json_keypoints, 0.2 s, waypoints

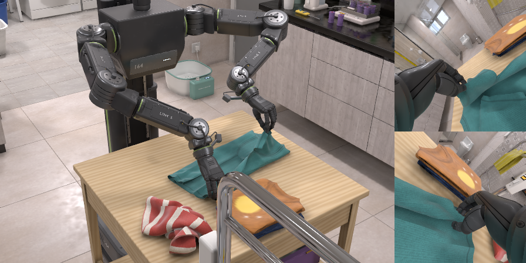R 637 -71 833, 4 0 -100, 100 -5 4, 22, tips 12 23 104, 18 58 105, 3 58 105, -10 58 102, -23 60 92. L 543 198 929, 34 6 -94, -93 -16 -34, 0, tips 12 -36 104, 18 -46 106, 3 -43 105, -10 -39 102, -23 -41 91. Base. Camera 1663 -795 1776, -73 47 -50, 54 84 -1
{"right": {"points": [631.7, -70.0, 953.3, 616.0, -69.5, 832.5, 657.7, -71.6, 834.4], "thumb": [12.5, 23.5, 103.8], "index": [17.7, 58.1, 105.4], "middle": [3.5, 57.7, 105.1], "ring": [-10.4, 58.1, 102.2], "little": [-23.4, 59.7, 91.8]}, "left": {"points": [502.8, 190.8, 1041.8, 533.7, 196.2, 925.6, 552.2, 199.5, 932.4], "thumb": [12.5, -35.9, 103.6], "index": [18.1, -46.2, 105.8], "middle": [3.0, -43.3, 104.6], "ring": [-10.4, -39.2, 102.4], "little": [-22.8, -41.2, 91.2]}, "base": [0.0, 0.0, 0.000]}

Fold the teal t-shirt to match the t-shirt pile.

{"right": {"points": [628.8, -70.1, 950.5, 614.7, -69.9, 829.6, 655.1, -71.5, 831.7], "thumb": [12.5, 23.6, 104.3], "index": [17.7, 56.0, 105.5], "middle": [3.5, 56.6, 105.0], "ring": [-10.4, 54.2, 102.2], "little": [-23.4, 55.7, 91.8]}, "left": {"points": [504.0, 191.1, 1042.1, 534.3, 196.7, 925.7, 553.1, 200.1, 932.6], "thumb": [15.8, -56.0, 93.6], "index": [16.7, -33.0, 100.4], "middle": [3.3, -38.2, 102.0], "little": [-22.7, -42.1, 91.3]}, "base": [0.2, 0.0, 0.000]}
